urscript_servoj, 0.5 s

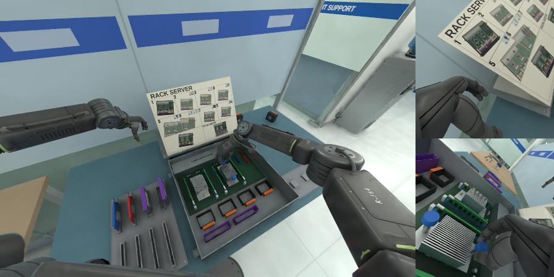R joints 72 21 -93 63 117 -63 -82, 533 -38 71, 0 0 -100, -35 94 0, 12, tips 14 27 104, 21 51 105, 7 52 105, -8 33 49, -18 34 44. L joints 110 69 -120 108 64 -49 50, 546 331 216, 0 0 -100, -100 -1 0, 58, tips 13 -4 105, 20 -75 105, 6 -74 105, -8 -34 56, -18 -33 50. Torso joints 773. Base. Camera 135 8 638, 69 5 -72, 8 -100 0
servoj([1.2549, 0.3747, -1.6156, 1.0948, 2.0402, -1.1070, -1.4230]) # right
rq_move(216) # right
set_thumb([0.014, 0.027, 0.104]) # right
set_index([0.021, 0.051, 0.105]) # right
set_middle([0.007, 0.052, 0.105]) # right
set_ring([-0.008, 0.033, 0.049]) # right
set_little([-0.018, 0.034, 0.044]) # right
servoj([1.9140, 1.2117, -2.0938, 1.8875, 1.1225, -0.8595, 0.8814]) # left
rq_move(73) # left
set_thumb([0.013, -0.004, 0.105]) # left
set_index([0.020, -0.075, 0.105]) # left
set_middle([0.006, -0.074, 0.105]) # left
set_ring([-0.008, -0.034, 0.056]) # left
set_little([-0.018, -0.033, 0.050]) # left
set_torso([0.773])
set_base([0.000, 0.000, 0.0000])

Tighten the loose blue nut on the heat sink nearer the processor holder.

servoj([1.2558, 0.3780, -1.6168, 1.1020, 2.0387, -1.1057, -1.4193]) # right
rq_move(255) # right
set_thumb([0.017, 0.058, 0.088]) # right
set_index([0.017, 0.035, 0.099]) # right
set_middle([0.004, 0.035, 0.097]) # right
set_ring([-0.008, 0.028, 0.056]) # right
servoj([1.9150, 1.2132, -2.0937, 1.8903, 1.1211, -0.8609, 0.8827]) # left
rq_move(72) # left
set_base([0.000, 0.000, -0.0001])
